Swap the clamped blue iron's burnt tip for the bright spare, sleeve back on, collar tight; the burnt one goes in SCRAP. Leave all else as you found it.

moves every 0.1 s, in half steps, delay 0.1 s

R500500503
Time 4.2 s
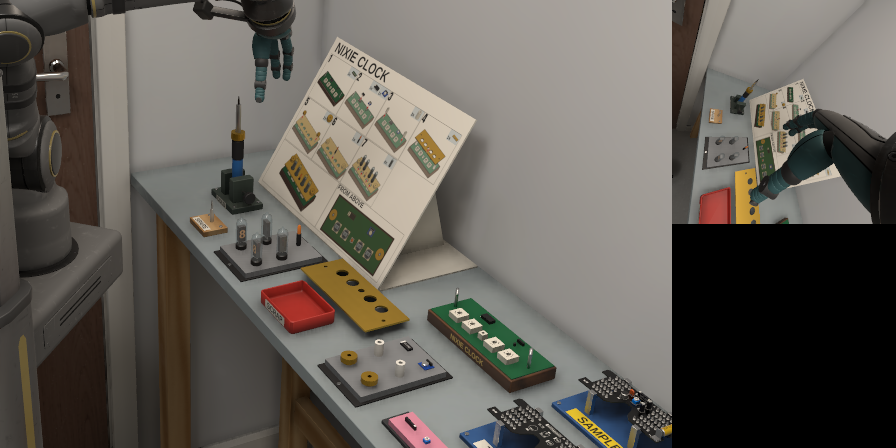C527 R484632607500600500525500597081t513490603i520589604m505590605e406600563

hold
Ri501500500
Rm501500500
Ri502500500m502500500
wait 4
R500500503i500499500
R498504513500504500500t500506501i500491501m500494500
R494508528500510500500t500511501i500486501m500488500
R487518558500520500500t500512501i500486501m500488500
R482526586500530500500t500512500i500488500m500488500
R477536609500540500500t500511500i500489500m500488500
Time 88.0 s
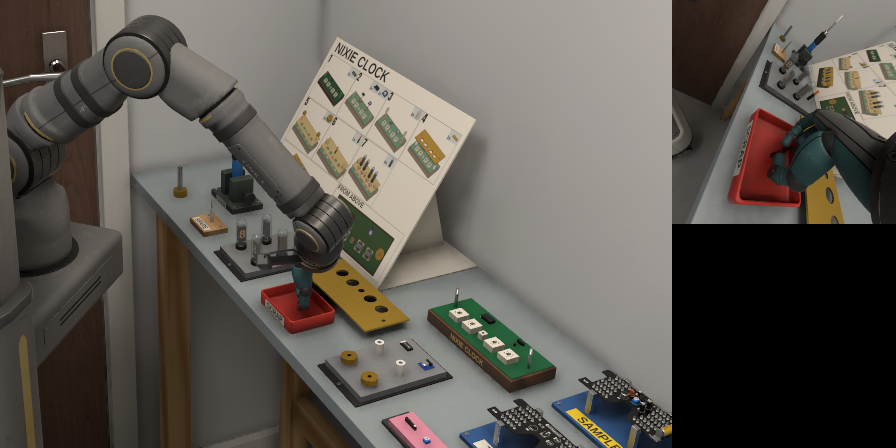C527 R499711593500600500490500600006t515526590i515552592m506537561e445614579

R496422509
R487426521
R474440545500498500500
R458454571500494500500
R443462595500492500500
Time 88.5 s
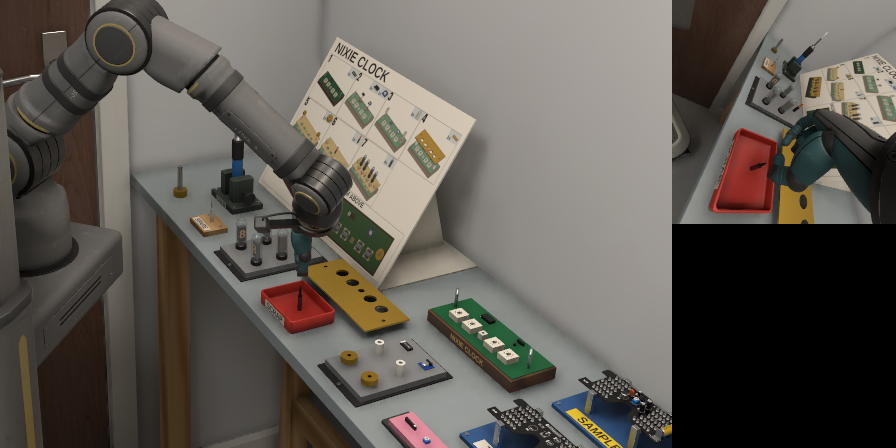C527 R497697595500600500490500600007t515526590i515553592m506537562e439607582

R432466609502490501500
R429466617502490501500
R428466618502490501500
R428466618500492500500
R428466618500492500500
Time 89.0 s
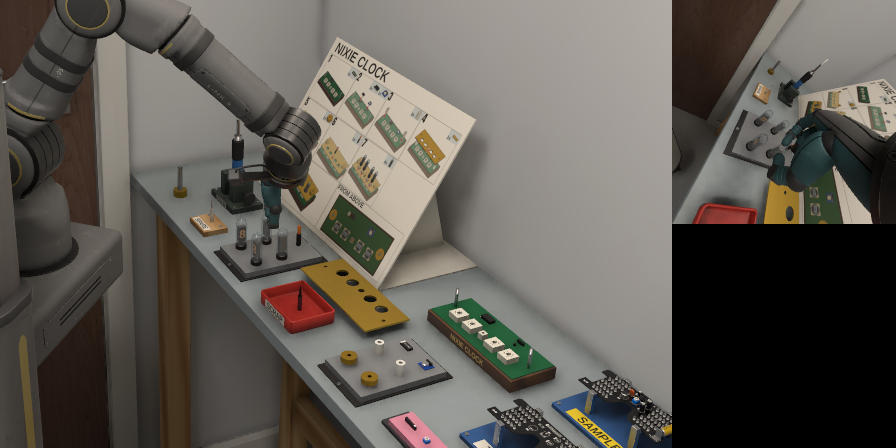C527 R484690617500600500484500599007t515526590i515553592m506537562e427598590

R428466618500490500500
R428466618502490501500
R430472615502490501500
R434484610502490501500
R442510596
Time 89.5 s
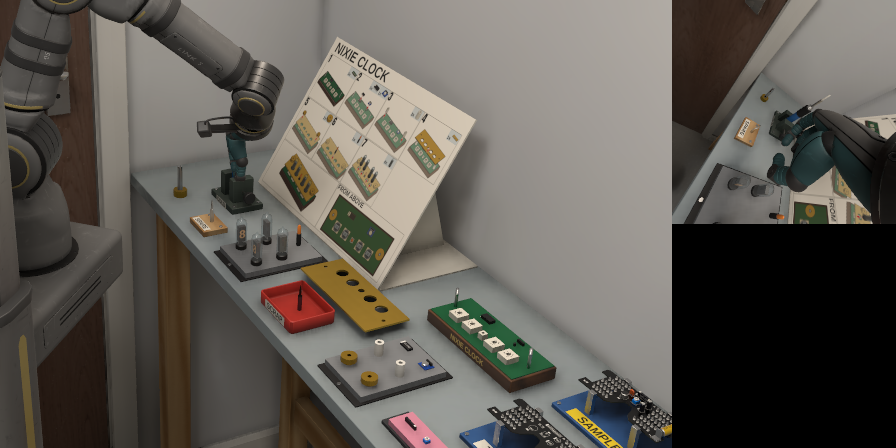C527 R469683642500600500478500597007t515526590i515553592m506537562e415594597

R454540576500494500500
R469566549
R483578527
R493570512
R498554503
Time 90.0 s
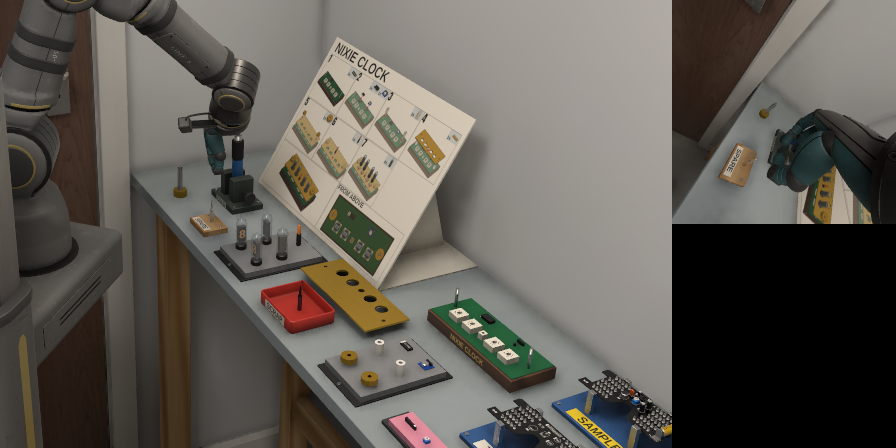C527 R460691657500600500473500596007t515526590i515553592m506537562e418595600

R500532500
R500516500
R502504501500500500500
hold
hold
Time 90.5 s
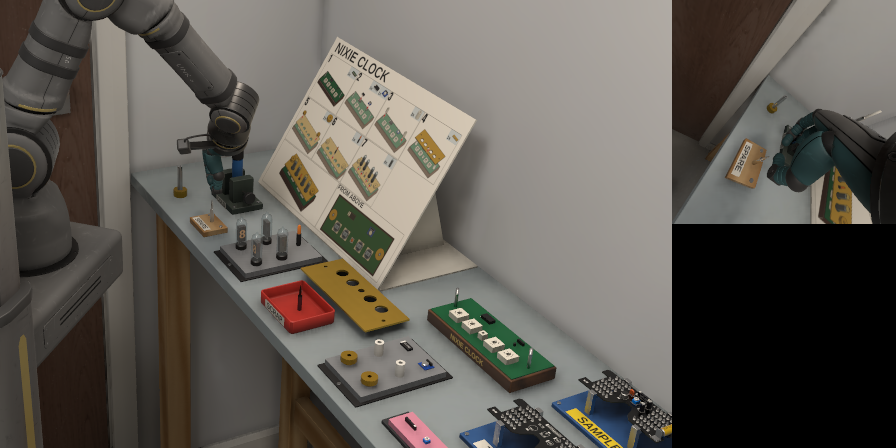C527 R460698657500600500473500596007t515526590i515553592m506537562e423597601

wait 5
R501502498
hold
hold
R502500501
hold
hold
hold
R500510500
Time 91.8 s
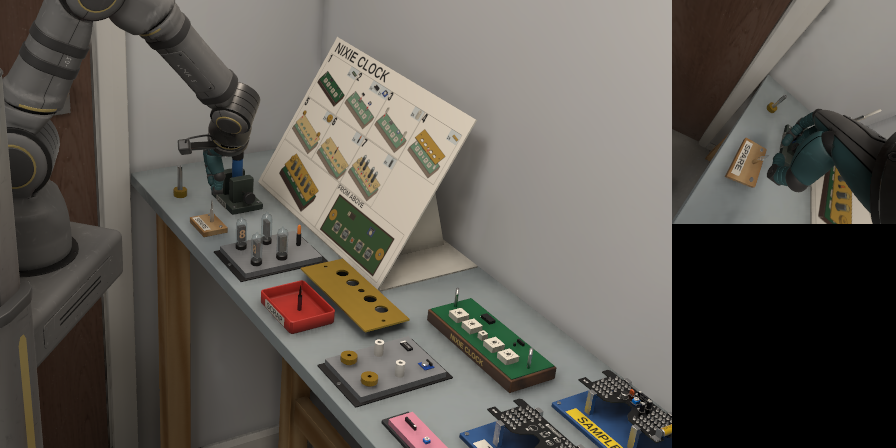C527 R460698657500600500473500596007t515526590i515553592m506537562e424597601

R500524500
R500542500
R499554502
R499554502e545524496
R500548500
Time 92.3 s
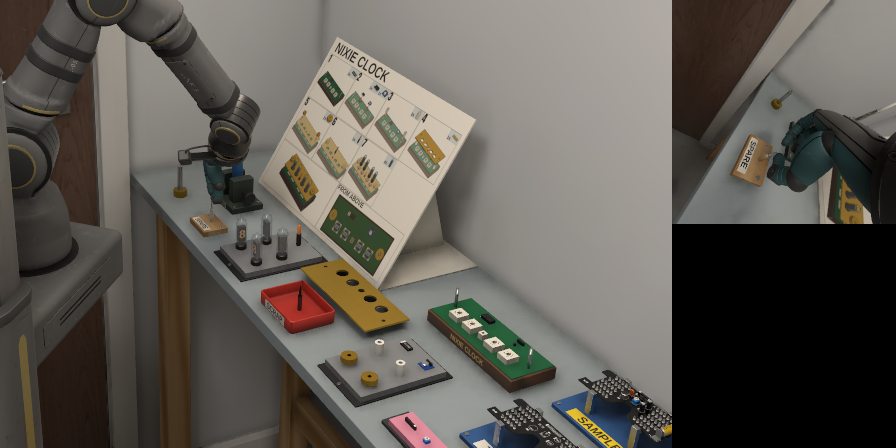C527 R460703657500600500474500596007t515526590i515553592m506537562e428599601

R500536500
R500526500
hold
hold
hold
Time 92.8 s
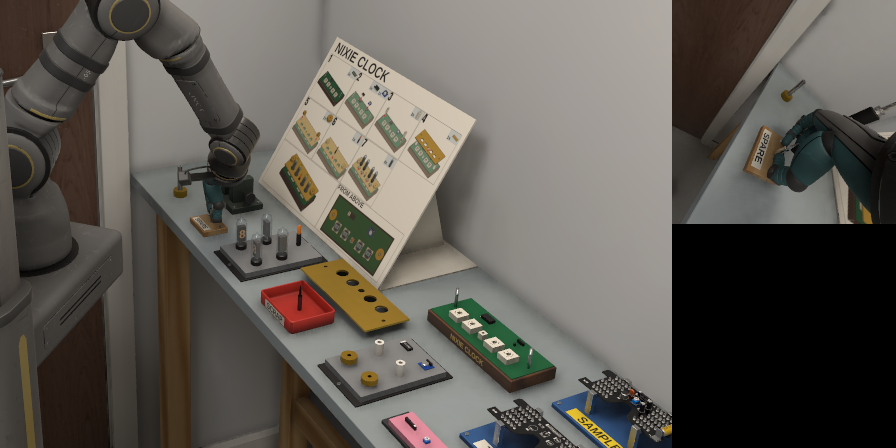C527 R460712657500600500473500596007t515526590i515553592m506537562e434603600

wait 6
R500502500t500504500i500495500
hold
Ri500495500
Rt500503500i501495500
R500496500t500497500i501495500
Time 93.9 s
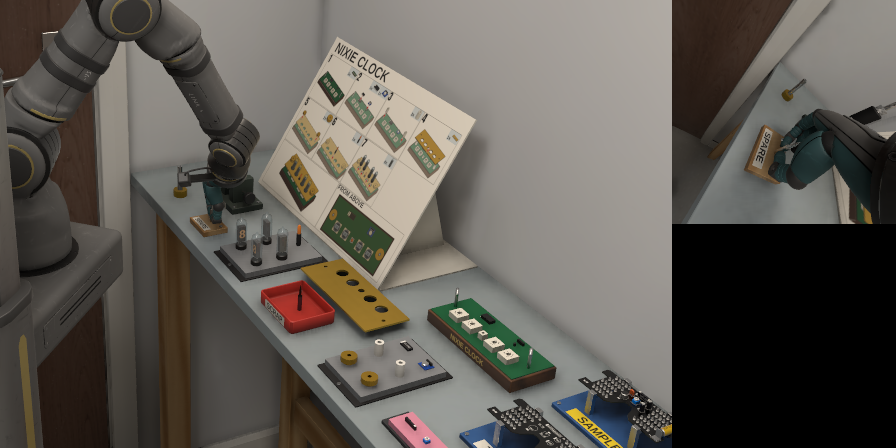C527 R460712657500600500473500596001t515529590i515548592m506537562e434603600

R500494500t500497500i501495500
R500490500t500500499i500499499
R502488501t500504499i500499498m500500498
R502484501i500499498m500500497
R500482503i500497499
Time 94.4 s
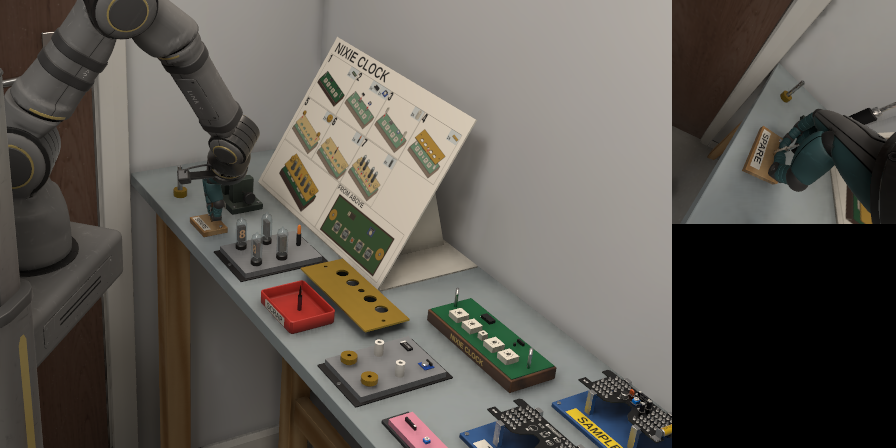C527 R460710657500600500473500596000t515529590i516545591m506537561e433602600

R499480502m500500497
R499480502m500500497
R500482500t501503499
R500484500m500500498
R500488500i501497498
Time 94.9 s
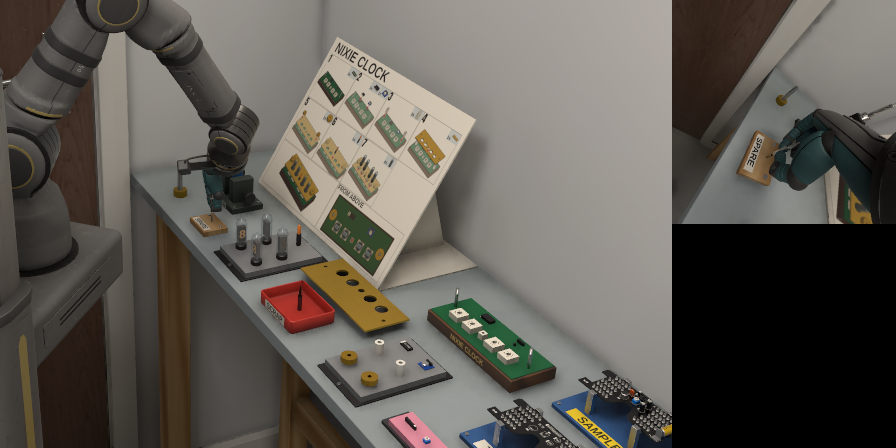C527 R460706657500600500474500596000t515530590i516545592m506537557e430600600

hold
hold
R502498501
hold
hold
hold
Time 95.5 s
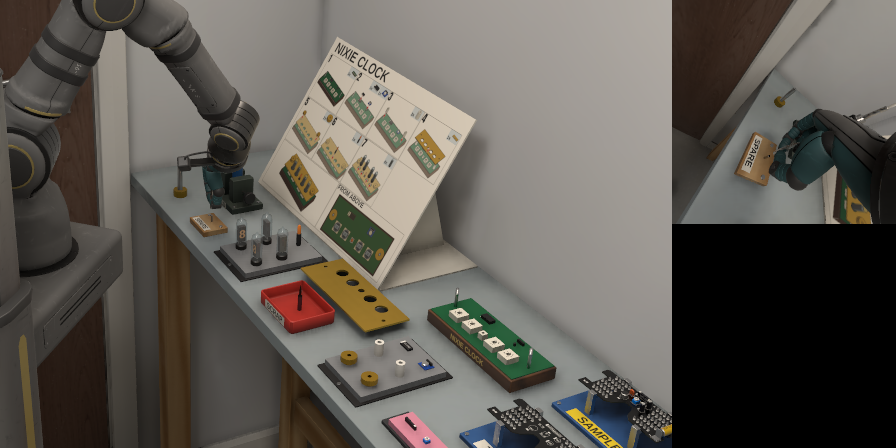C527 R460705657500600500473500596000t515530590i516544591m506537556e429600600

R500488500
R500472500
R500442500
R499416502
R500388503
R500374503
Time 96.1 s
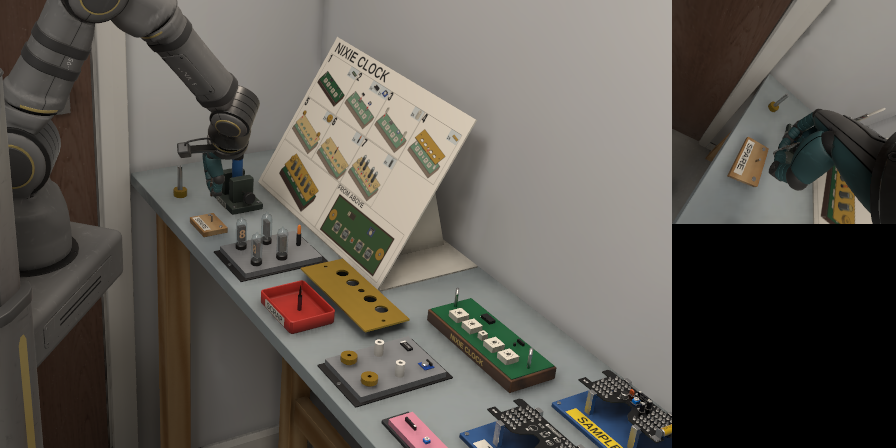C527 R460697657500600500474500596000t515530590i516544591m506537556e423597600

R502364501
R502368504
R508382523497504500500
R516406546494508501500
R526438576493514500500
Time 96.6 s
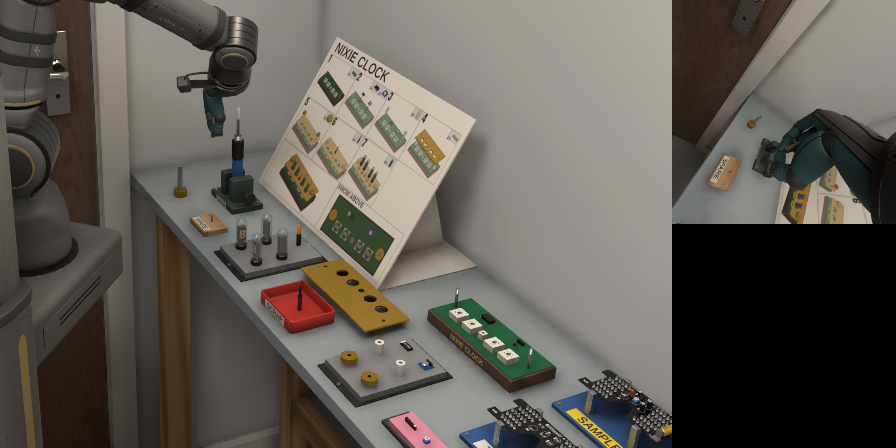C527 R460671658500600500474500597000t515530590i516544591m506537556e407592599

R534466599491520498500
R535486605491522498500
R532498598494520498500
R524510575496514499500
R518522550497510498500
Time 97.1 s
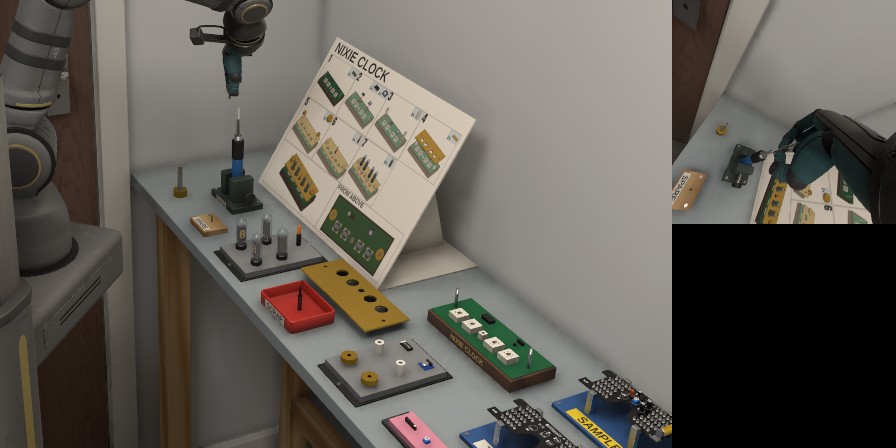C527 R466662675500600493486507599000t515530590i516544591m506537556e416594603

R508528526498506499500
R505528511
R500524503
R502518501
hold
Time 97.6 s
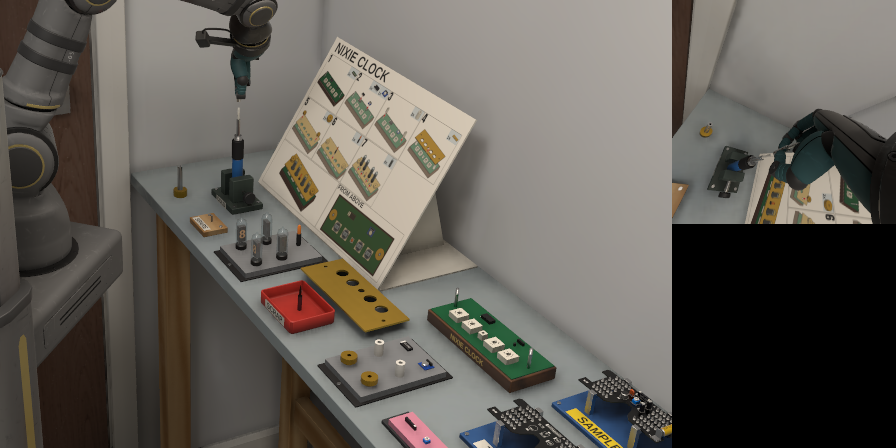C527 R468667682500600492491508599000t515530590i516544591m506537556e421597606

hold
R500502500
hold
hold
hold
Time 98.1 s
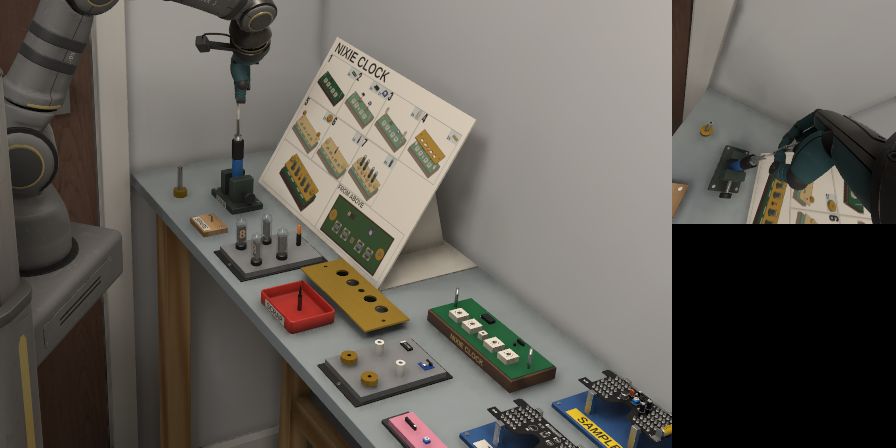C527 R468669682501600492491508599000t515530590i516544591m506537556e421597606

R500502503496500499500
R502504504493500500500
R502504504491500498500
R502504504493500500500
R499504502493500500500
R500504500493500500500
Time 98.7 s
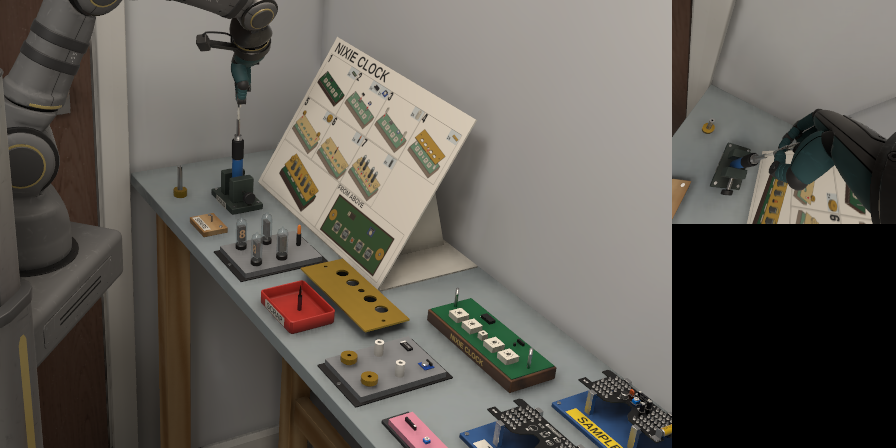C527 R469669682501599488491512599000t515530590i516544591m506537556e422597607

hold
R501502498
R501502498502500501500
R500502497504500501500
R500500497510500500500
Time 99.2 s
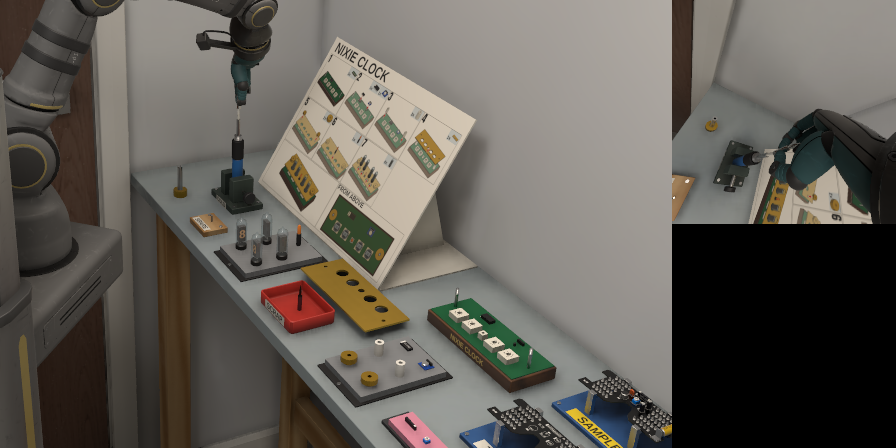C527 R468670682501599485491515598000t515530590i516544591m506537556e423598608

R501500496514500501500i500498499
R501500496519500501500
R501502498520500503500
R501504498518500503500
R503506500513500502500
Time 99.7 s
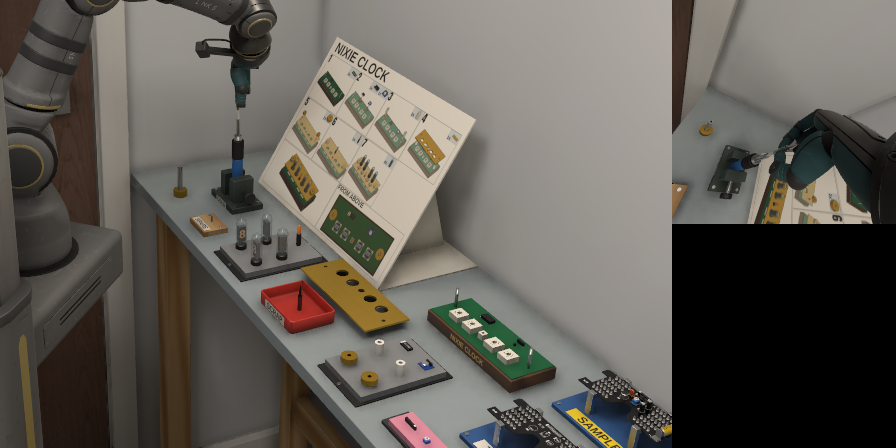C527 R468670681500600495491505599000t515530590i516545592m506537556e421597605

R500506500507500500500
hold
hold
hold
R502506501502500501500
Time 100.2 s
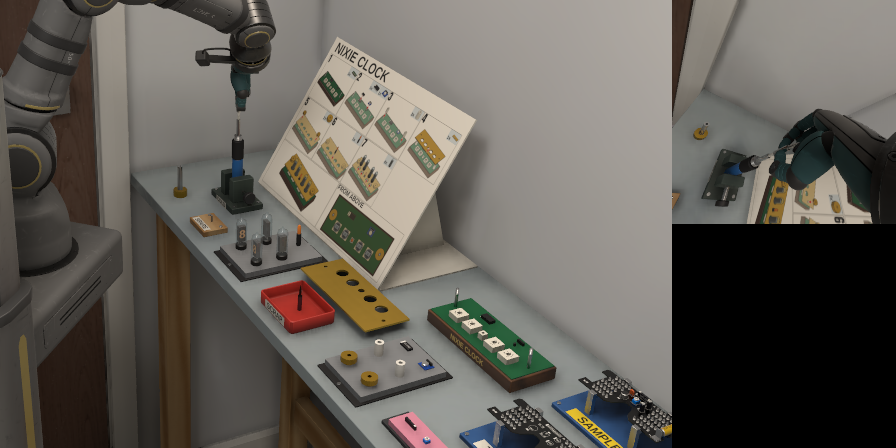C527 R468671681500600501491499600000t515530590i516545592m506537556e422597604

R502512501504500501500
R500518500
R500518500504500501500
R500516500
R500512500
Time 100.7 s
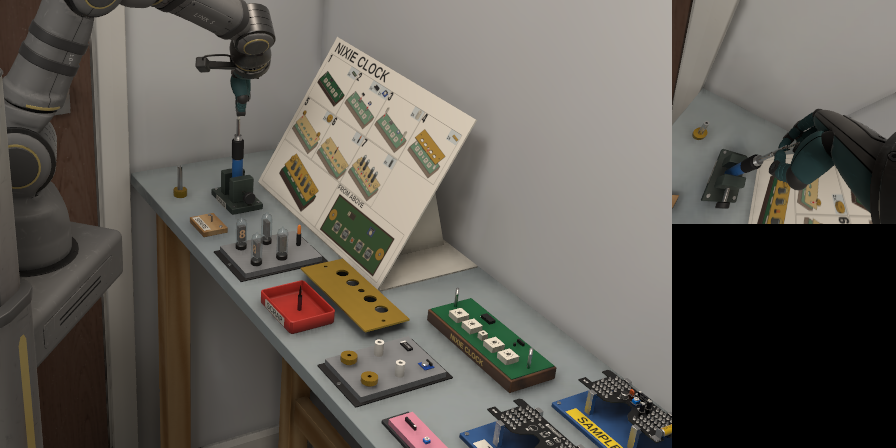C527 R468674681500600503491497600000t515530590i516545592m506537556e422597604

hold
R502504501
hold
R502502501
hold
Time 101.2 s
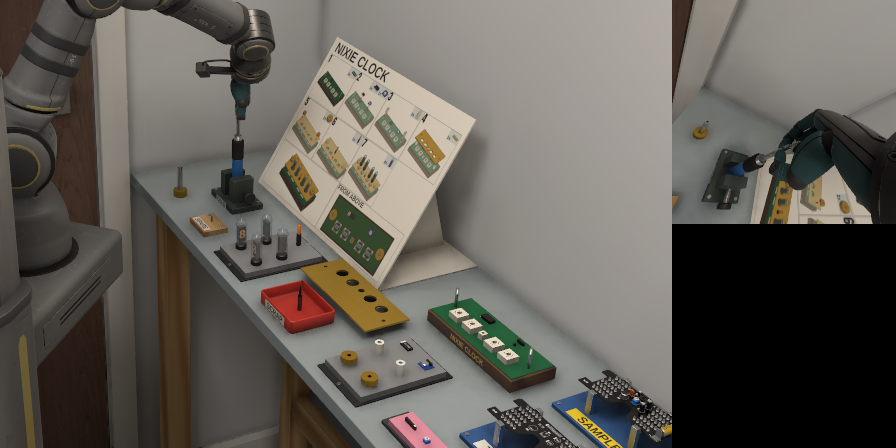C527 R468675681499600504491496599000t515530590i516545591m506537556e423597604

hold
Rt500501500i500499500
Rt500499500i500499500
Ri500501500
Rt500498500i500502500
Rt500498500i500503500
Rt500497500i500503500
Rt500495500i499508499m500500502
Rt500497501i499507500m500500504
Rm500500505
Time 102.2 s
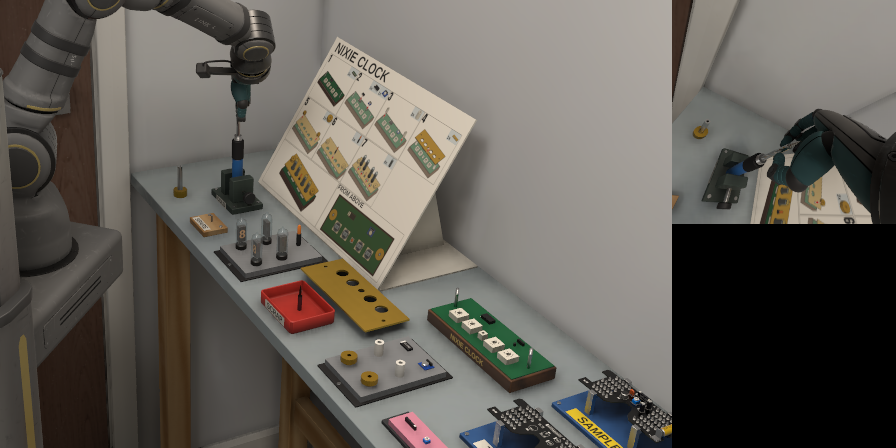C527 R468675681499600504491496599006t515525590i515551591m506537557e423597604

hold
R500494500
R500482500m500500501
R500462500
R500438500
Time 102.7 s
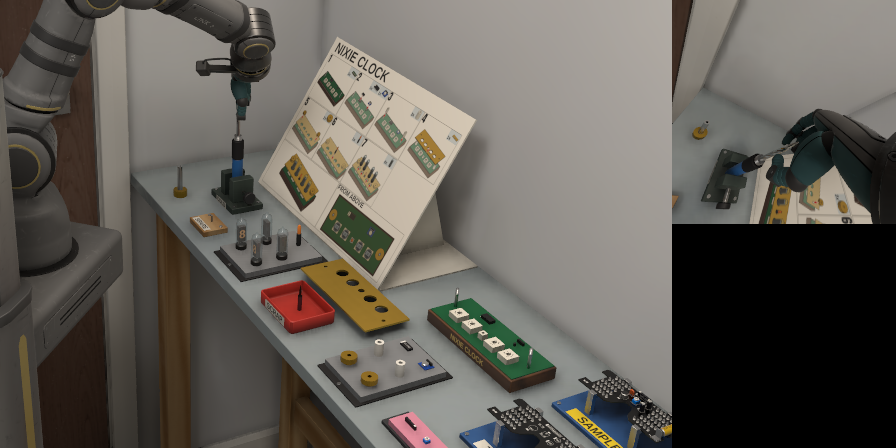C527 R469674681499600504491496599009t515524591i515555592m506537562e423597604

R497426500
R493426502
R485450504
R475484507498498499500
R462524507497496500500
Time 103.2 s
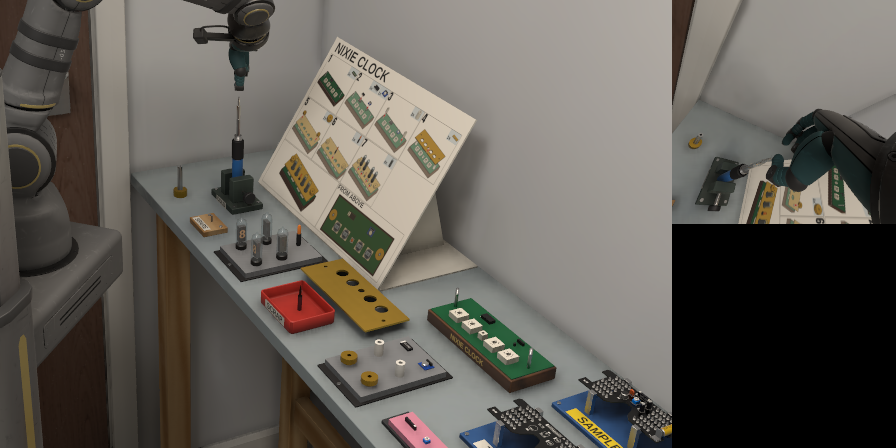C527 R467661682500600504491496599009t515524591i515555592m506537562e417595603

R450562511497494500500
R442590512497492500500
R435608512497492500500
R433612510496492499500e524510508
R433612510m500500501
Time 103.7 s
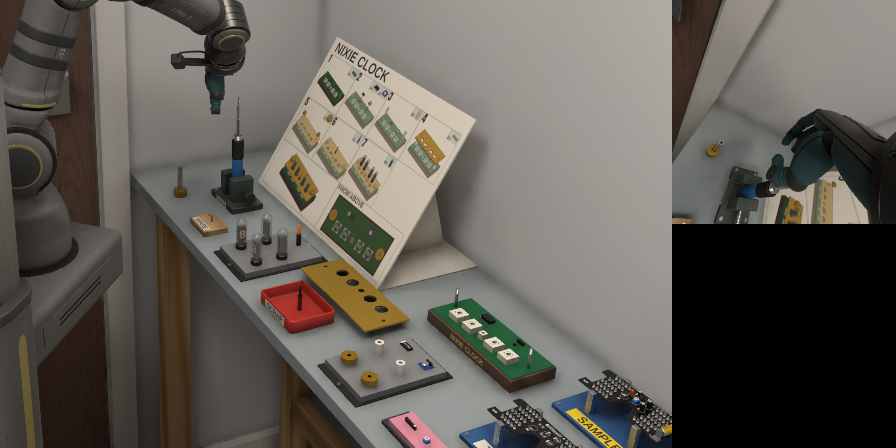C527 R456676684499600502486498599009t515524591i515555592m506537562e417595604

R440600511498494499500
R449586509498496499500
R461564506498496499500
R472544504
R483526503
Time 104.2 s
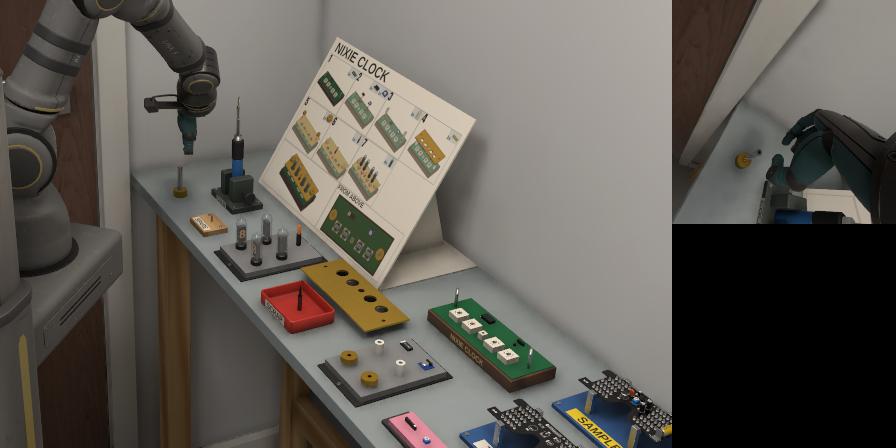C527 R445695685500600500483500598009t515524591i515555592m506537563e423598607

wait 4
R502500501
hold
hold
R498508499
R500518497
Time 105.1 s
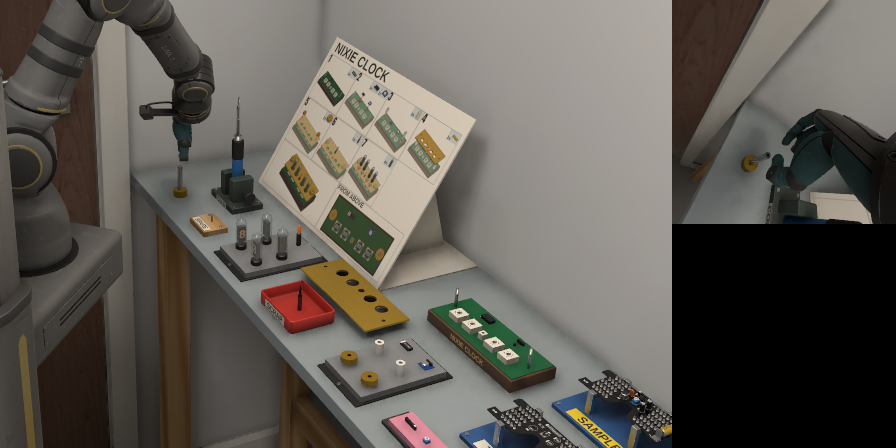C527 R443697686500600500482500598009t515524591i515555592m506537563e425599607

R498534496
R498544499
R498546499
R498540499
R500532500
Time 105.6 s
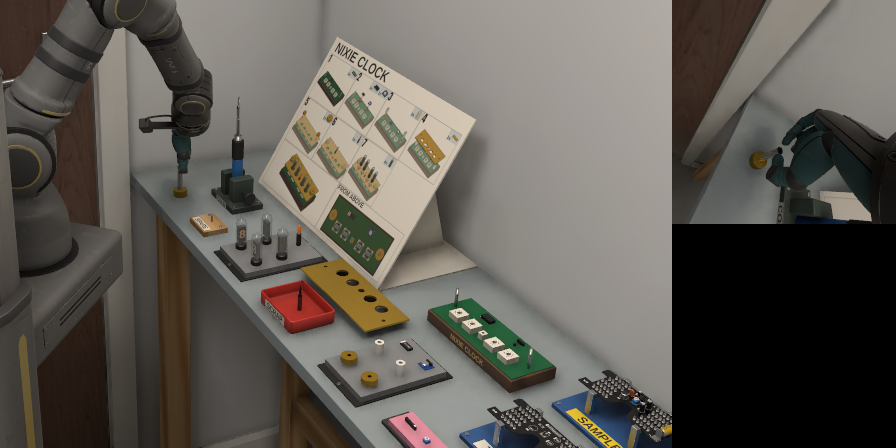C527 R443704685500600500482500598009t515524591i515555592m506537563e430602608

R500522500
R502514501
hold
hold
hold
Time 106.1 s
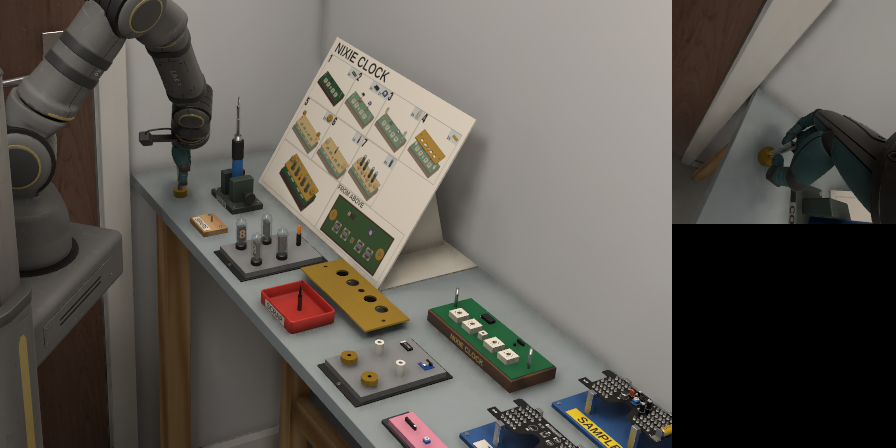C527 R443708685500600500482500598009t515524591i515555592m506537563e434605609

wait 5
R500498500499498502500t500505500i500495500
hold
Ri501495500
R500498500500500500500i501495500
Ri501495500
R500496500t500502500i500495500
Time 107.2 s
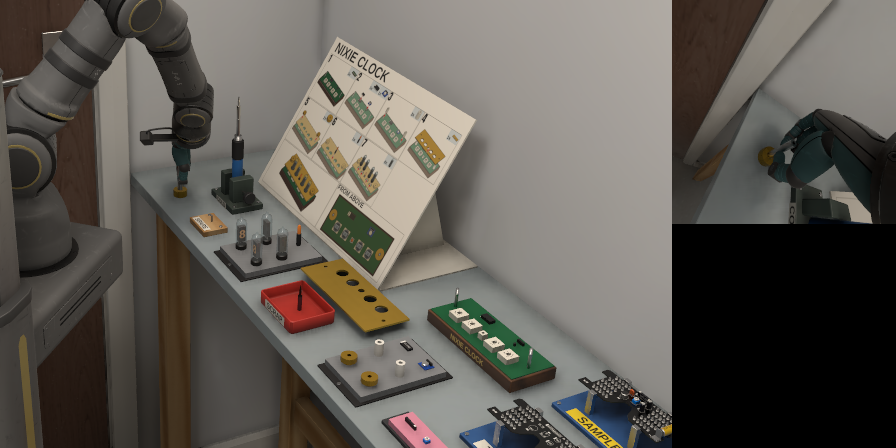C527 R443708685499600500482500598001t515529591i516549592m506537563e434604609

R500492500t500500499i500499499m500500499
R500490500t500501498i500499498m500500497
R500486500
R500484500t501504498i501496498m500500497
R500482500m500500497
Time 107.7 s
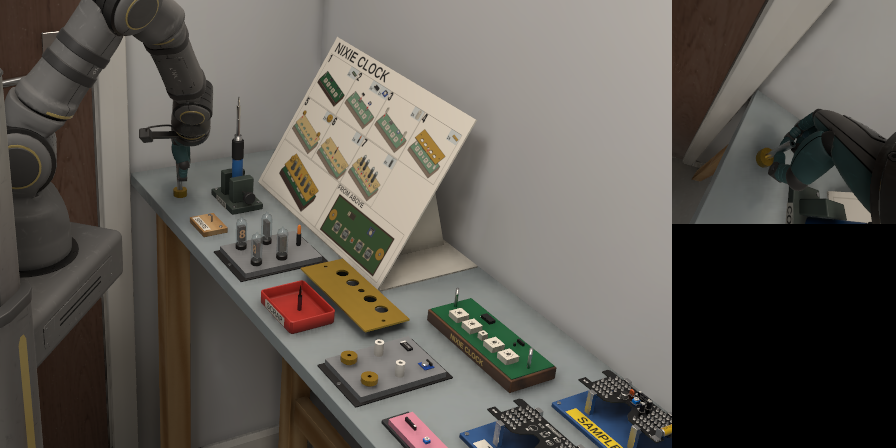C527 R443707685500600500482500598001t515529590i516547591m506537560e433603609

R500480500t500504499i500496499
R502482501m500500497
R502482501
R500488503
R499492502
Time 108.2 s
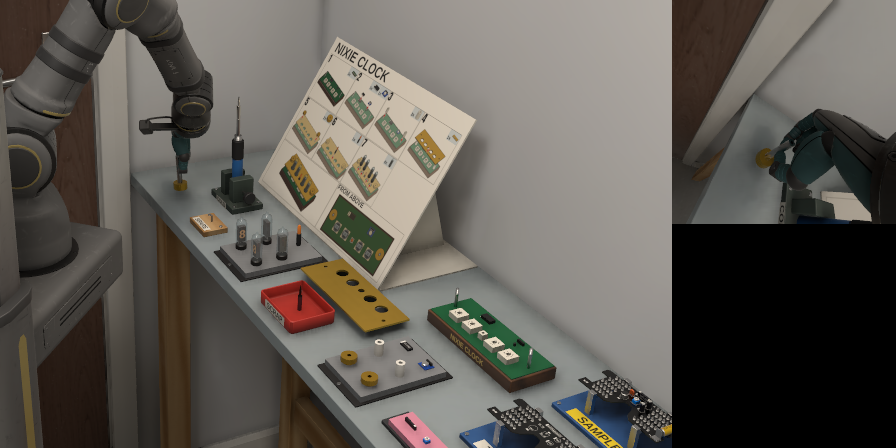C527 R443703685500600500482500598000t514529590i516546592m506537556e430601608

hold
R500498500
hold
hold
R500488500
R500474500
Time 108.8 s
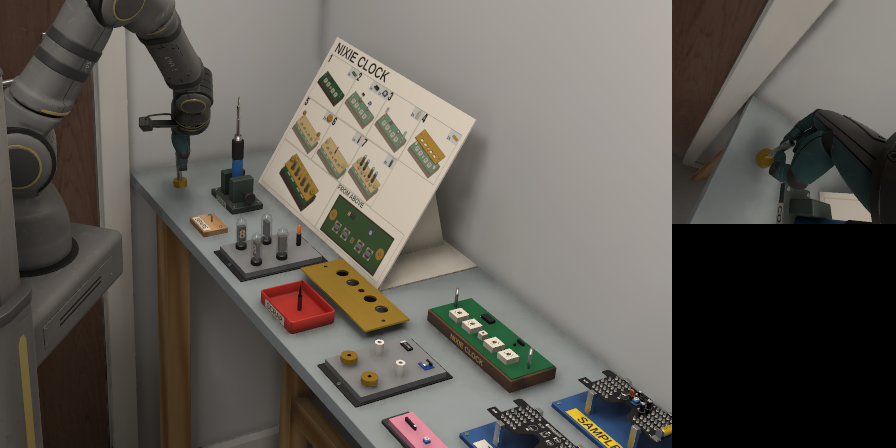C527 R443702685500600500482500598000t514529590i516546592m506537556e429601608

R500448500
R502424501
R502398501
R507382500
R520376497500502500500
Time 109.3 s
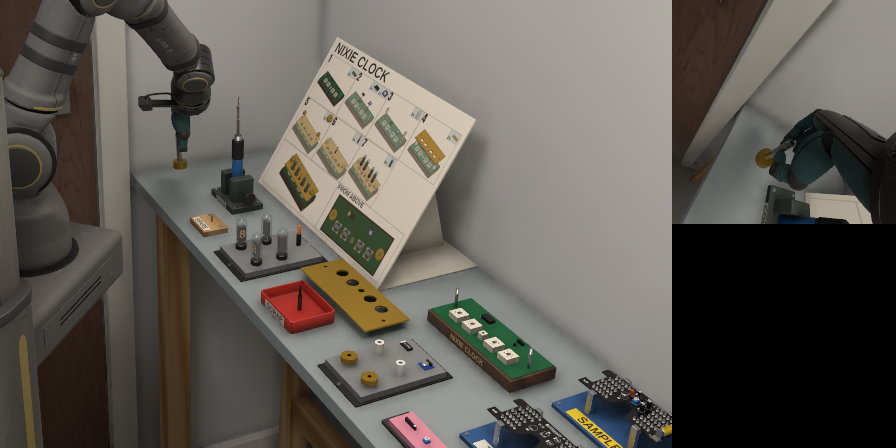C527 R443691685500600500482500598000t514529590i516546592m506537556e420596606

R536378494502504501500
R560388492502506504500
R579400491502508504500
R588412488502508504500
R588422488502508504500
